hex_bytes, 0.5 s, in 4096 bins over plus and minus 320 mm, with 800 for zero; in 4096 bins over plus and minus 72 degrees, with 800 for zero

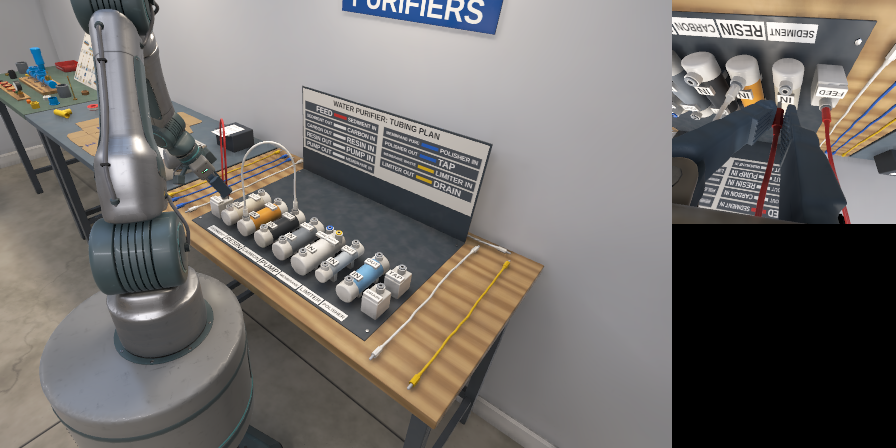R -306 603 1019, 41 86 30, -57 -1 82, 11. Base. Camera 727, 2 57 82, 100 -4 0

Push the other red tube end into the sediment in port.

83680F86D799803840FFF800800800
